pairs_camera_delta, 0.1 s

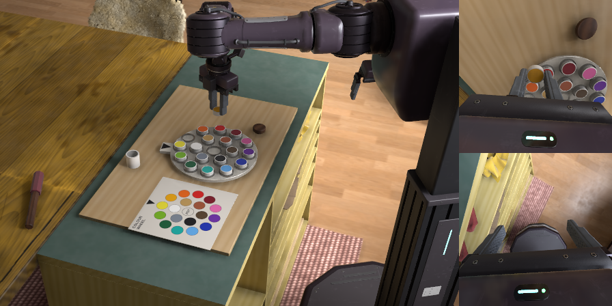R 422 -177 1914, -8 60 79, 98 -10 17, 110. L -32 -129 1840, -2 79 61, 70 44 -56, 30. Base. Camera 1100, 2 -80 -61

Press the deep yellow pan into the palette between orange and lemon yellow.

R: position x=+0 y=+0 z=+0 | L: position x=-38 y=+21 z=-20 rotation rx=-0.1 ry=-0.2 rz=+0.0 grip=-10 | base forward=+0 left=+0 turn_left=+0.0
